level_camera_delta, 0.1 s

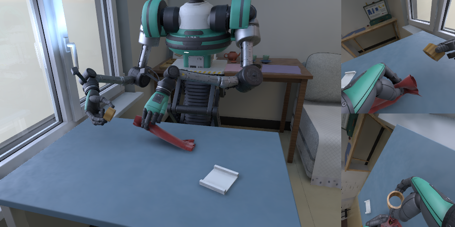R -253 364 883, 84 19 -51, -48 70 -52, 45, tips 15 15 124, 24 75 125, 6 75 125, -10 42 56, -22 42 51. L -107 412 871, -32 94 9, 26 -1 97, 2, tips 14 -33 126, 24 -50 125, 7 -50 126, -10 -43 56, -22 -42 51. Base. Camera 478, -1 39 92, 100 3 0

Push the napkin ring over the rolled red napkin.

R509496521504512480485t501518497i499491498m500490497r500500500l500500500 L500500500500500500498t502481494i499505498m499508496r500500500l500500500 B500500500
